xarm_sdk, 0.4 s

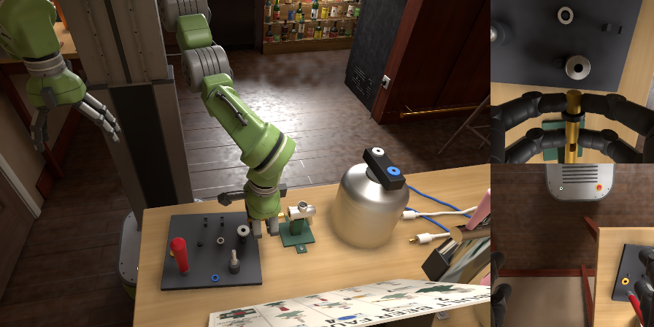R 314 -56 254, 0 0 -100, 0 100 0, 126, tips 18 -74 147, 18 74 147, -18 74 147, -18 -74 147. L 470 307 72, -16 2 -99, -99 1 16, 7, tips 18 12 129, 18 -11 129, -18 -11 129, -18 11 129. Base. Camera 888 189 644, -73 15 -67, 20 98 0
right.set_servo_cartesian([313.7, -56.1, 254.1, -180.0, -0.1, 180.0])
right.set_gripper_position(850)
right.move_thumb(18.4, -73.8, 146.7)
right.move_index(18.4, 73.6, 146.7)
right.move_middle(-18.4, 73.6, 146.7)
right.move_ring(-18.4, -73.6, 146.7)
left.set_servo_cartesian([470.3, 307.1, 72.2, 170.6, 0.9, -90.5])
left.set_gripper_position(48)
left.move_thumb(18.4, 12.4, 129.4)
left.move_index(18.4, -10.8, 129.0)
left.move_middle(-18.4, -11.0, 129.1)
left.move_ring(-18.4, 11.5, 129.4)
base.move(0.0, 0.0, 0.0)

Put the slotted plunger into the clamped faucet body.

right.set_servo_cartesian([313.5, -55.9, 254.2, -179.9, -0.2, 180.0])
left.set_servo_cartesian([469.7, 323.4, 72.1, 170.3, 1.3, -90.5])
left.set_gripper_position(0)
left.move_thumb(18.4, 4.5, 125.1)
left.move_index(18.4, 1.9, 122.2)
left.move_middle(-18.4, 2.0, 122.1)
left.move_ring(-18.4, -2.9, 121.2)
base.move(-0.2, 0.0, 0.0)
